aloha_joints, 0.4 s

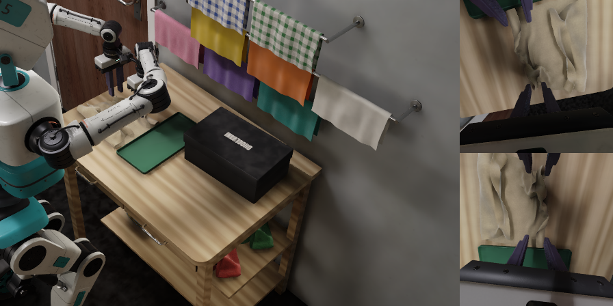R joints 102 14 -107 75 106 -80 -28, 519 -56 59, -1 0 -100, 100 -6 -1, 41. L joints 101 24 -104 84 101 -82 -36, 509 110 58, 0 0 -100, -100 6 0, 28. Torso joints 280. Base. Camera -542 -1353 1480, 55 46 -70, 69 -72 7
[1.768, 0.424, -1.820, 1.472, 1.771, -1.429, -0.620, 0.22, 1.785, 0.243, -1.864, 1.313, 1.849, -1.405, -0.494, 0.32, 0.280, 0.000, 0.000, 0.000]

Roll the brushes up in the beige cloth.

[1.730, 0.418, -1.844, 1.448, 1.744, -1.389, -0.637, 0.22, 1.739, 0.243, -1.880, 1.271, 1.810, -1.372, -0.530, 0.32, 0.280, 0.000, 0.000, 0.000]
